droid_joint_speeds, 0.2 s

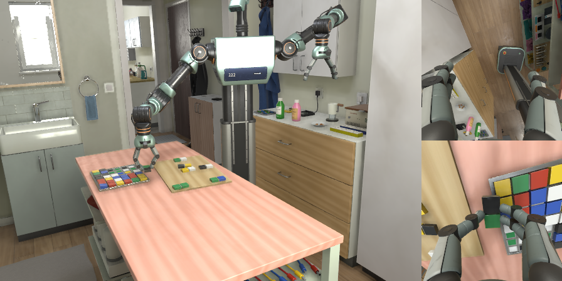R joints 11 44 78 43 -93 73, 453 -530 55, -1 0 -100, 14 -99 0, 25, tips 0 -21 145, 12 21 147, -12 21 147. L joints 13 121 139 -60 77 -48, 314 325 392, 0 0 -100, 0 -100 0, 126, tips 0 75 145, 12 -74 147, -12 -74 147. Torso joints 820. Base. Camera 1974 -424 564, -96 12 -26, 13 99 -4

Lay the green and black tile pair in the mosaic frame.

[-0.05, 0.33, -0.36, 0.27, 0.19, 1.15, 0.91, 0.000, 0.000, 0.000, 0.000, 0.000, 0.000, 0.000, 0.000, 0.000, 0.00, 0.00, 0.00, 0.00, 0.00, 0.00, 0.00, 0.000, 0.000, 0.000, 0.000, 0.000, 0.000, 0.000, 0.000, 0.000, 0.000, 0.000, 0.000, 0.00]
